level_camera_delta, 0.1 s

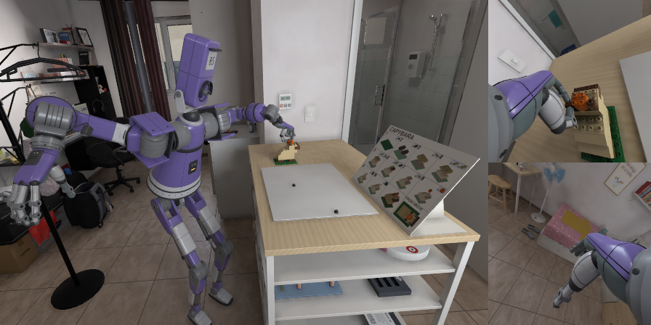R -483 288 498, 0 100 0, -7 0 -100, 96, tips 15 -12 123, 21 106 124, 4 106 125, -13 107 122. L 236 439 1365, 4 100 2, -86 5 -51, 4, tips 17 -33 106, 18 -59 108, 7 -45 63, -10 -43 56. Base. Camera 553, -2 38 93, 100 6 0

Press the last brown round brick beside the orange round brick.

R500500500t500500500 L500500500500500500502t500502500i500498500m500500500r500500500 B500500500
